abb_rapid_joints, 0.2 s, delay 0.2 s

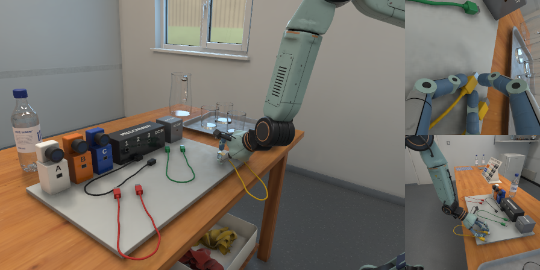R joints -21 60 106 52 -52 51, 573 71 33, 74 -36 -57, -12 -90 42, 20, tips 0 -17 145, 15 9 146, -16 10 146. Torso joints 291. Base. Camera 192 786 389, 51 -79 -34, -83 -56 5
MoveAbsJ [-20.5,59.9,106.4,51.6,-52.3,50.6], vmax, fine, tool0;
g_MoveTo 19.7;
Set_thumb [0.0,-17.3,145.4];
Set_index [15.0,8.7,145.6];
Set_middle [-16.1,9.8,145.6];
Set_torso [291.3];
Set_base [0.0,0.0,0.0];

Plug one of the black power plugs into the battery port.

MoveAbsJ [-20.5,60.0,106.3,51.6,-52.2,50.5], vmax, fine, tool0;
g_MoveTo 19.9;
Set_thumb [0.0,-18.5,145.6];
Set_index [13.5,8.3,145.6];
Set_middle [-16.4,8.9,146.0];
